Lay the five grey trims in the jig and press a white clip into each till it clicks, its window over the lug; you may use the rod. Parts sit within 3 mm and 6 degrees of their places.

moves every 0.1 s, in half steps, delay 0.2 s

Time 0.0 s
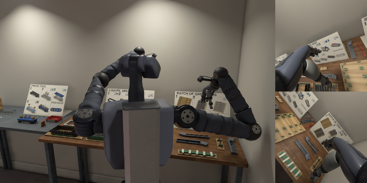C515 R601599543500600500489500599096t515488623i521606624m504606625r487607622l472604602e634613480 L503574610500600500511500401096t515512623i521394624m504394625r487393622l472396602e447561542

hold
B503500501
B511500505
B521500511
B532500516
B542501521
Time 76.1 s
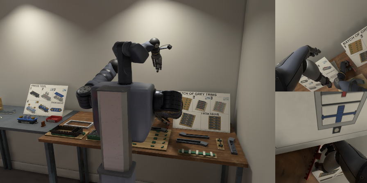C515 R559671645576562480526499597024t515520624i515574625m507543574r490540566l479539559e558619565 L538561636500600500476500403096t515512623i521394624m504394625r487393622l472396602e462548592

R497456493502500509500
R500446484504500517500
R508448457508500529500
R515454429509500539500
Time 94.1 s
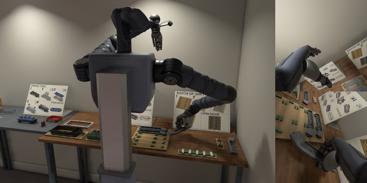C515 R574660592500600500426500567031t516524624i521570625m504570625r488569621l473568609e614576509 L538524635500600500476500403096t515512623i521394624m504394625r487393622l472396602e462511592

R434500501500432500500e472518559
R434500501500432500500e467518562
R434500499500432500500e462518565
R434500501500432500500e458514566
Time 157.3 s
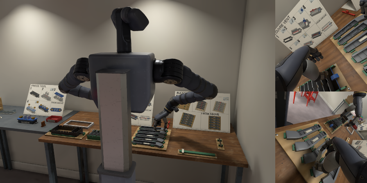C515 R533660593500600499400500497028t514516624i515576625m506543570r490541563l478539557e599579540 L468647593500600501472500404044t515482624i521424625m504424625r487423622l472421609e383578579

R459530552502534499500
R479536528504520501500t501504500
R494526509
R500510502502502499500
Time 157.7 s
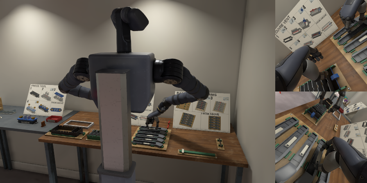C515 R524664605500600499403500523028t514516624i515576625m506543570r490541563l478539557e592582545 L468647593500600500472500404044t515482624i521424625m504424625r487423622l472421609e383578579

R502502499
hold
hold
R502504500
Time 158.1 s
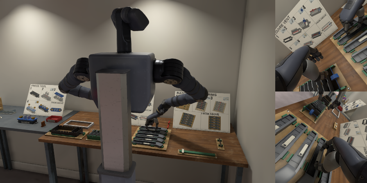C515 R523666605500600500403500525027t515517625i515576625m506543570r490541563l478539557e590584545 L468647593500600500472500404044t515482624i521424625m504424625r487423622l472421609e383578579

R502506499e500498502
R500510498e498500501
R500512500e496504501
R500514498
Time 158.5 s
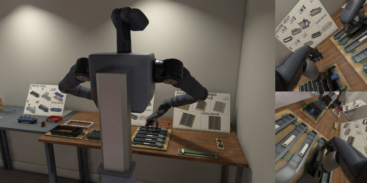C515 R524667605500600500403500525027t515517625i515576625m506543570r490541563l478539557e590584545 L468647593500600500472500404044t515482624i521424625m504424625r487423622l472421609e383578579

R500510500
hold
R500500500
hold
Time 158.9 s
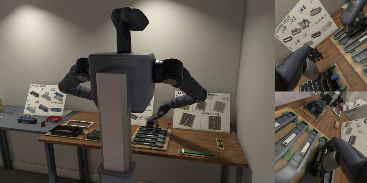C515 R524670605500600500403500525027t515517625i515576625m506543570r490541563l478539557e589585546 L468647593500600500472500404044t515482624i521424625m504424625r487423622l472421609e383578579

hold
Rt500502500i500498500
Rt500499500i500499500
Rt500498500i500502500
Rt500497500i500503500
Rt500496500i500504500
Ri500504500m500500501r500500501l500500501
Rm500500502r500500502
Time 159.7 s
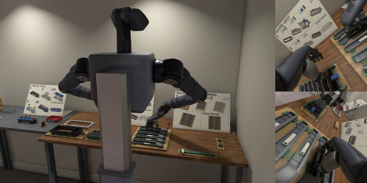C515 R524670605500600500403500525031t515514625i515578625m506543570r490541563l478539557e589585546 L468647593500600500472500404044t515482624i521424625m504424625r487423622l472421609e383578579

Rm500500503l500500502
R501484496500498502500m500500503r500500502
R504456493500494502500l501500501
R521446472500480500500r500499501
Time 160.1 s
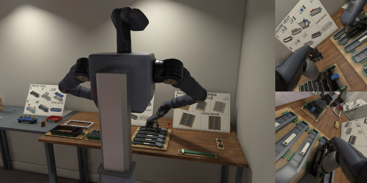C515 R524670605500600500403500525035t515512625i515581625m506543572r490541565l478539558e589585546 L468647593500600500472500404044t515482624i521424625m504424625r487423622l472421609e383578579

R544460436500456500500
R560480411500438500500e544478463
R566494403500432500500e539480464
R566500403498430500500
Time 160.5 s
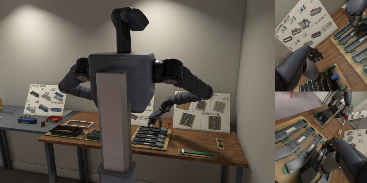C515 R530660596500600500400500502036t515511625i515581625m506543574r490540566l479539559e596581542 L468647593500600500472500404044t515482624i521424625m504424625r487423622l472421609e383578579

R567502401498428500500
R567500401498428501500
R567500399498430500500
R567502399498430500500e528476470
